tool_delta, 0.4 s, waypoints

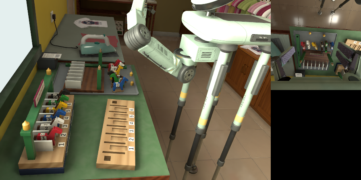R 54 371 1298, 0 100 0, 20 0 -98, 120. Base. Camera 1524, 5 50 86, 99 -10 0

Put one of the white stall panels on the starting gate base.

R467511515500500469500 B500500500
